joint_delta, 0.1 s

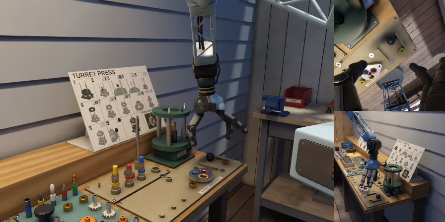R joints -27 60 -43 96 42 44 75, 752 -68 122, -4 -15 -99, -30 -94 15, 115, tips 0 -73 176, 30 125 157, 0 66 178, -30 124 157. Torso joints 696. Camera -99 604 488, 85 -47 -24, -48 -88 2

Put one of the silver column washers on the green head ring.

R493495496499513516541484t500507500i500500500m500489500r500500500
